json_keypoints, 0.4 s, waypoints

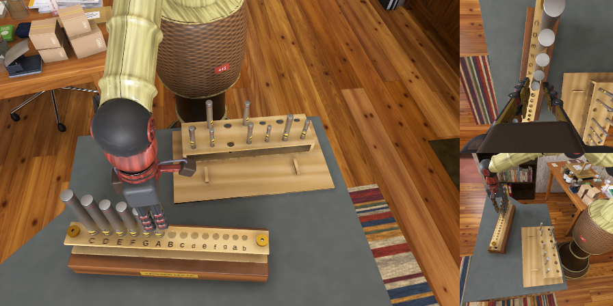R 686 -445 231, 0 0 -100, -93 37 0, 31. Camera 1012 -478 860, -49 32 -81, 52 85 2
{"arm": {"points": [686.5, -445.0, 350.8, 709.9, -454.7, 230.7, 662.2, -435.5, 230.9]}}

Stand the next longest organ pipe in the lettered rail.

{"arm": {"points": [673.3, -432.1, 411.9, 697.0, -441.7, 291.9, 649.2, -422.4, 292.0]}}
